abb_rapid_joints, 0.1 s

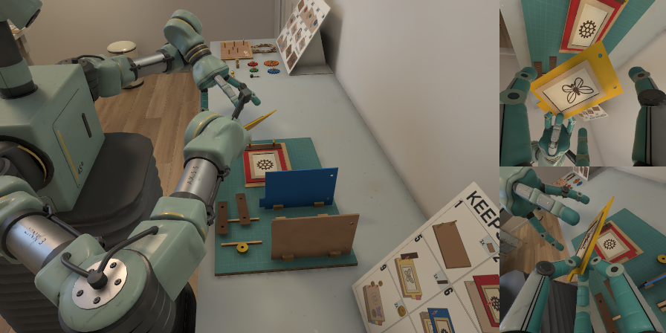R joints 99 46 -88 122 -81 43 -57, 435 1 192, 10 84 -53, 50 -50 -71, 1, tips 0 -11 146, 5 5 146, -6 5 145. L joints 79 47 -47 136 -131 102 100, 448 109 193, 49 -52 -70, 70 72 -4, 142, tips 0 82 147, 71 -41 146, -71 -41 147. Torso joints 221. Base. Camera 442 -667 626, 4 79 -62, 100 -7 -2
T_ROB_R: MoveAbsJ [99.4,46.3,-87.7,121.8,-80.9,42.5,-56.6], vmax, fine, tool0;
T_ROB_R: g_MoveTo 1.0;
T_ROB_R: Set_thumb [0.0,-11.2,146.4];
T_ROB_R: Set_index [5.0,4.6,145.9];
T_ROB_R: Set_middle [-6.0,4.5,144.8];
T_ROB_L: MoveAbsJ [78.7,46.9,-46.9,135.6,-131.1,101.7,99.9], vmax, fine, tool0;
T_ROB_L: g_MoveTo 142.1;
T_ROB_L: Set_thumb [0.0,82.1,146.5];
T_ROB_L: Set_index [70.7,-41.2,146.4];
T_ROB_L: Set_middle [-70.9,-41.2,146.8];
Set_torso [221.4];
Set_base [0.0,0.0,0.0];

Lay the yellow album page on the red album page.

T_ROB_R: g_MoveTo 17.8;
T_ROB_R: Set_thumb [1.0,12.7,131.4];
T_ROB_R: Set_index [-14.1,-15.3,127.8];
T_ROB_R: Set_middle [11.0,-12.5,129.8];
T_ROB_L: MoveAbsJ [77.8,46.5,-47.0,135.0,-131.4,101.0,99.9], vmax, fine, tool0;
T_ROB_L: Set_thumb [0.0,82.0,146.7];
T_ROB_L: Set_index [70.6,-41.2,146.6];
T_ROB_L: Set_middle [-70.8,-41.3,146.9];
Set_base [0.1,-0.1,0.0];
